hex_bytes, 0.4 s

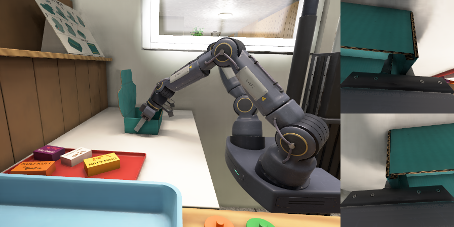R -129 299 1086, -54 84 2, -4 0 -100, 9. L -142 291 862, -56 83 3, -3 2 -100, 23. Base. Camera 323, 1 25 97, 100 -3 0

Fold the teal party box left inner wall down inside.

7FF8047FF800800800F627F68087E97F5804805FF9800800800
